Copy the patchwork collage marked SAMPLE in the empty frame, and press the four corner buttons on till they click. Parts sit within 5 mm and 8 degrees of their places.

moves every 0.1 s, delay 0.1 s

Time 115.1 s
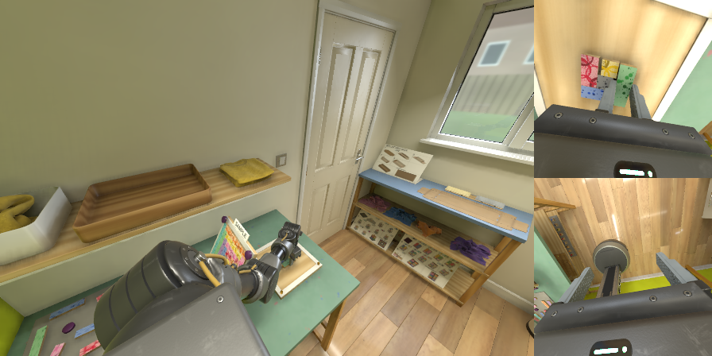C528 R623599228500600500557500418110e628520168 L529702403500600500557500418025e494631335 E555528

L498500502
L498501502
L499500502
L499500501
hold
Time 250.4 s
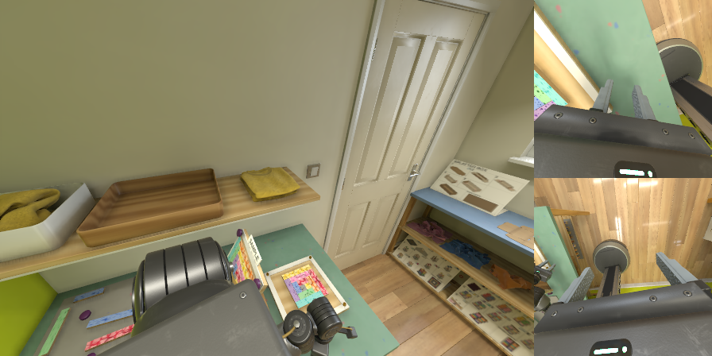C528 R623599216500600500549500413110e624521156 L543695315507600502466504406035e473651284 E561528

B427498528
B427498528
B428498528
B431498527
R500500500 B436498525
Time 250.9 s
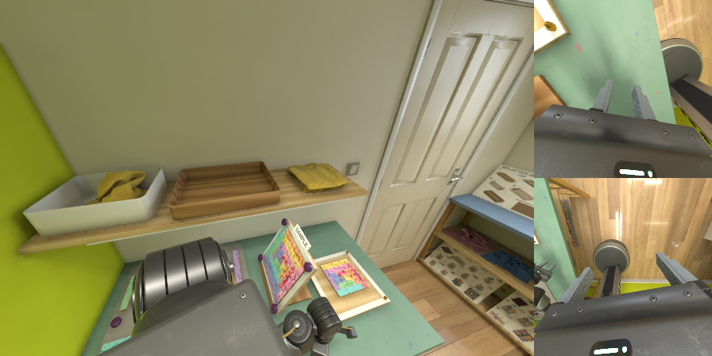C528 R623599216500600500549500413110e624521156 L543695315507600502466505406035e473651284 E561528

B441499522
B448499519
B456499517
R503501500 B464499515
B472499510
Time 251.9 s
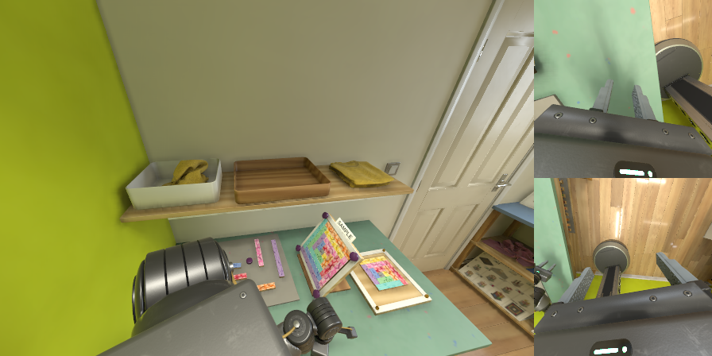C528 R623598216500600500549500413110e622521156 L544695315507600502466505406035e470651282 E561528

L500500500
hold
hold
hold
hold
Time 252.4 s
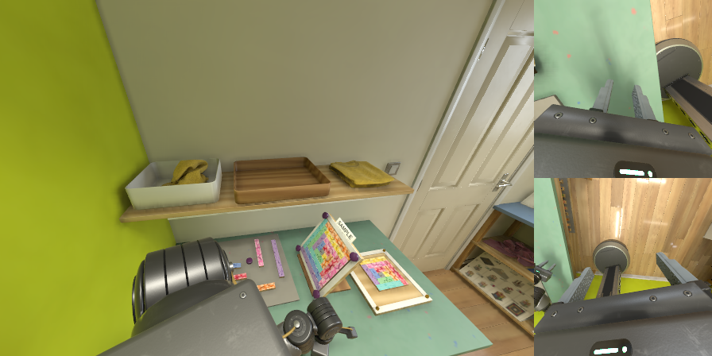C528 R623598216500600500549500413110e622521156 L544695315507600502466505406035e470651282 E561528

hold
hold
L496500503
L490500508501499499500
L480500518501495499500
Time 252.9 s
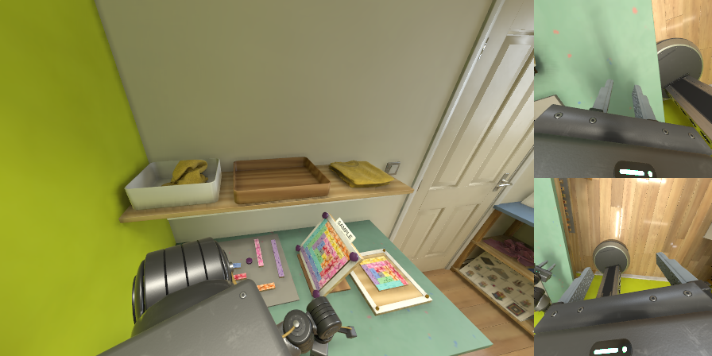C528 R623599216500600500549500413110e622521156 L543695316507600502466505406035e470651282 E561528

L470500528501491500500
L459500538500483501500
L451500545500477501500
L446500548500473501500
L445500548500472500500
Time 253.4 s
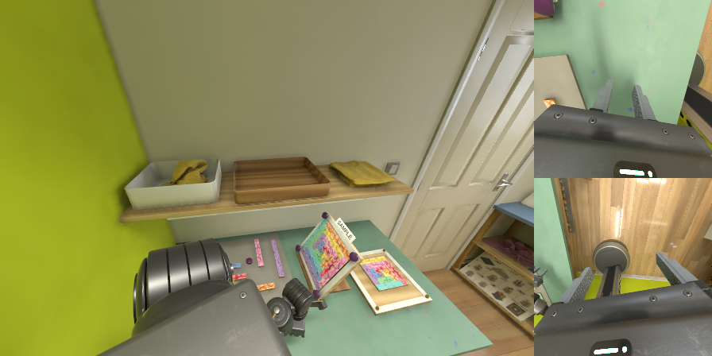C528 R623599216500600500549500413110e622521155 L524695333506600504491505401035e465651278 E561528

L444500546500472501500
L442501545500472501500
L440501543500472502500
L438500541499472501500
L437499540499472501500
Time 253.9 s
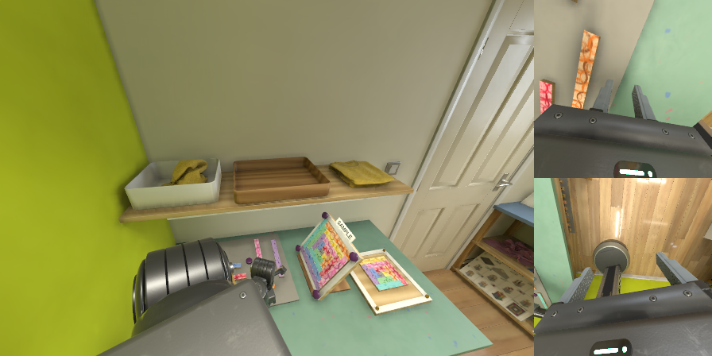C528 R623599216500600500549500413110e622521156 L496695355503600505537504407035e467651279 E561528

L437500538499472501500
L437500537500472501500
L436500536500471501500
L435500534500471501500
L435500533499472501500
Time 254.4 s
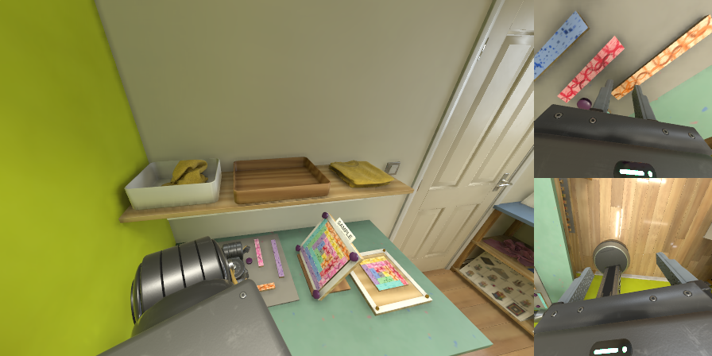C528 R623599216500600500549500413110e622521155 L465696373500600504576503435035e468651292 E561528

L434500531499472500500
L433500530498472499500
L433500527498472499500
L433499525498472499500
L433499522499472499500
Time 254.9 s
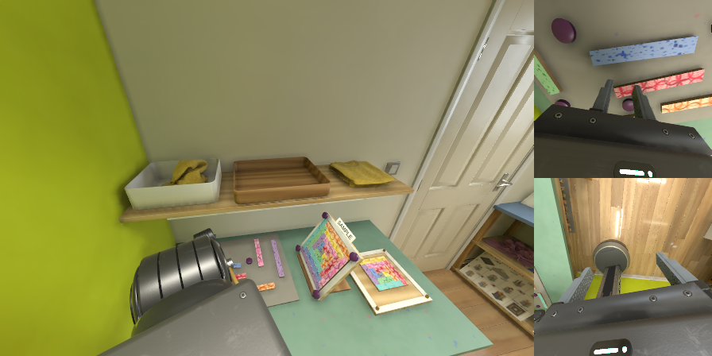C528 R623599216500600500549500413110e622521155 L435696386500600501596500473035e461647313 E561528

L432499521499473500500
L437499519500477501500
L444500516500482501500
L456502512500489501500
L465504510500494501500
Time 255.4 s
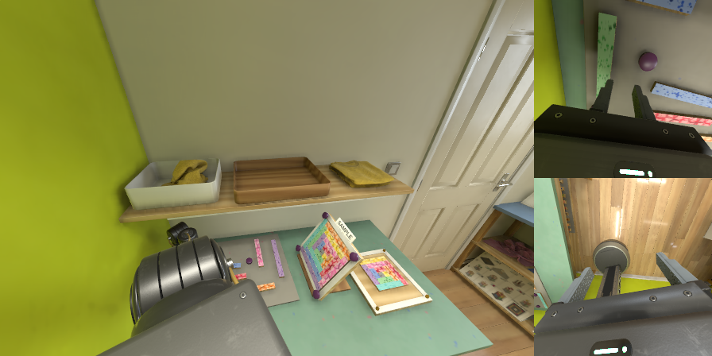C528 R623598216500600500549500413110e622521155 L402696396501600500599499516035e448635333 E561528

L479506507
L488507504
hold
hold
hold
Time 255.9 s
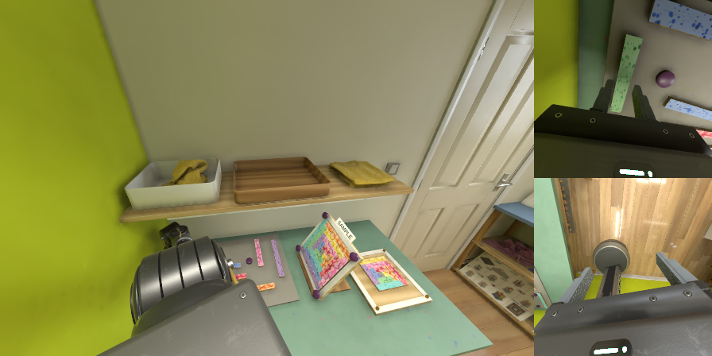C528 R623599216500600500549500413110e622521155 L394699398501600500598499519035e441628340 E561528

L500500500
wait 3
L501506500
L501513500
L501516500
L500513500
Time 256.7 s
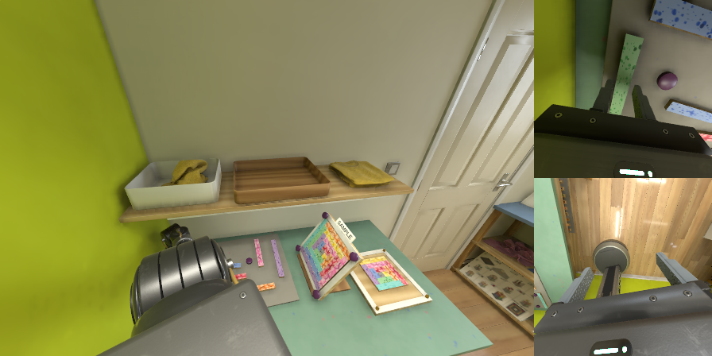C528 R623599216500600500549500413110e622521156 L394702398501600500598499519035e441627341 E561528

L500508500
hold
hold
L500499500500500500486
hold
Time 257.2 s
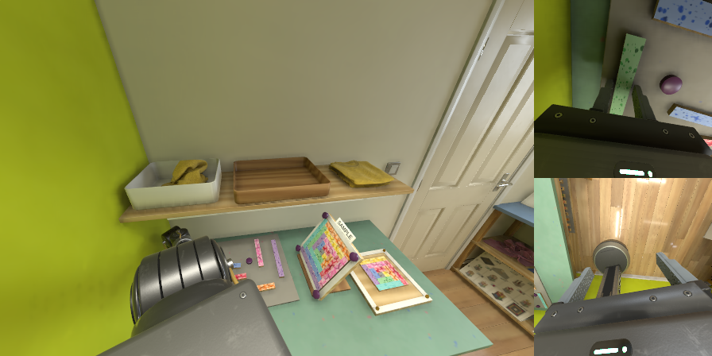C528 R623599216500600500549500413110e622521155 L394705398501600500598499519035e440626342 E561528

hold
hold
L500500499500500500493
hold
hold
L500500500
